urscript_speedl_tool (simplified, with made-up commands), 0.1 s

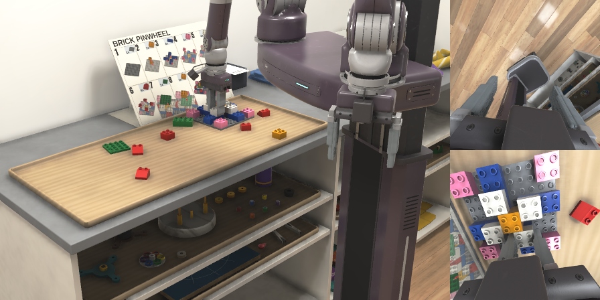R -35 690 1902, -1 100 1, 72 1 -69, 30. L 241 462 1022, 0 100 -1, -94 0 34, 94. Base. Camera 742, 0 40 92, 100 1 0

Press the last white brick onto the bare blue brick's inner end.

right: speedl(in_tool([0.000, 0.000, -0.005, 0.00, 0.00, 0.00]), a=5)
right: rq_move(255)
left: speedl(in_tool([0.000, 0.000, 0.000, 0.00, 0.00, 0.00]), a=5)
left: rq_move(0)
set_base([0.000, 0.000, 0.00])
